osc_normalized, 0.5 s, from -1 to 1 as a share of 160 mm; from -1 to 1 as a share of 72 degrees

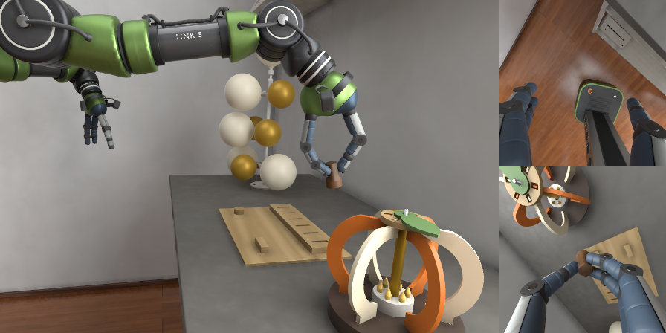R 509 -500 999, 18 -8 -98, -66 73 -17, 10, tips 0 -13 144, 12 13 146, -12 15 146. L 345 282 946, 11 -1 -99, 14 -99 2, 126, tips 0 75 145, 12 -74 147, -12 -74 147. Camera 44 -842 1098, 62 76 -19, 78 -63 5

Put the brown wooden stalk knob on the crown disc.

[-0.122, -0.690, 0.107, 0.108, 0.124, -0.140, 1.00, 0.000, 0.000, 0.000, 0.000, 0.000, 0.000, 0.000, 0.000, 0.000, 0.000, -0.004, 0.001, 0.000, 0.000, 0.000, -1.00, 0.000, 0.000, 0.000, 0.000, 0.000, 0.000, 0.000, 0.000, 0.000]
